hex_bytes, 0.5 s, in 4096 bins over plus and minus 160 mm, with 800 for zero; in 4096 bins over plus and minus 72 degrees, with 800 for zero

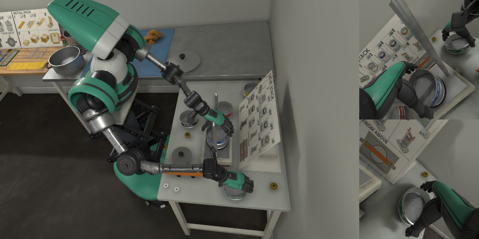R 82 1074 481, 0 100 0, 100 0 -4, 96, tips 15 -19 119, 21 112 121, 4 112 121, -12 113 118, -27 107 100. L 27 985 718, 1 100 -1, -95 1 32, 96, tips 16 22 118, 21 -115 120, 4 -114 121, -13 -110 119, -28 -106 101. Base. Camera 1113, -12 76 64, 99 16 0

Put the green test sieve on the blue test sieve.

8008008008008008000007FE8138107FE7FB80280080780B8008008007FA7FB7FF8007F765A8008008000007F47F18117FF8318268008008008007C57E07FB7D87E1800800800
